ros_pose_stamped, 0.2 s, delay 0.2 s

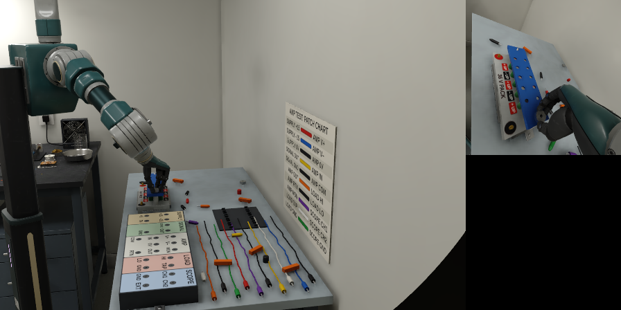R 321 -152 89, -1 1 -100, 97 26 -1, 15, tips 10 31 124, 24 61 125, 6 62 125, -10 43 56, -22 42 51. Base. Camera -447 -1554 627, 61 75 -26, 78 -63 -1
pose: {position: {x: 0.3214, y: -0.1518, z: 0.0889}, orientation: {x: -0.609, y: -0.793, z: 0.001, w: 0.005}}
gripper: {position: 0.0154}
thumb: {thumb_x: 0.0097, thumb_y: 0.0307, thumb_z: 0.1236}
index: {index_x: 0.0238, index_y: 0.0606, index_z: 0.1252}
middle: {middle_x: 0.0059, middle_y: 0.0616, middle_z: 0.1251}
ring: {ring_x: -0.0101, ring_y: 0.0431, ring_z: 0.0560}
little: {little_x: -0.0218, little_y: 0.0420, little_z: 0.0513}
base: {forward: 0.0000, left: 0.0000, turn_left: 0.000}

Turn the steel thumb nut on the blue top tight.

pose: {position: {x: 0.3201, y: -0.1498, z: 0.0897}, orientation: {x: -0.611, y: -0.791, z: 0.001, w: 0.006}}
gripper: {position: 0.0195}
thumb: {thumb_x: 0.0095, thumb_y: 0.0283, thumb_z: 0.1238}
index: {index_x: 0.0230, index_y: 0.0633, index_z: 0.1256}
middle: {middle_x: 0.0060, middle_y: 0.0640, middle_z: 0.1257}
ring: {ring_x: -0.0104, ring_y: 0.0425, ring_z: 0.0562}
little: {little_x: -0.0212, little_y: 0.0411, little_z: 0.0520}
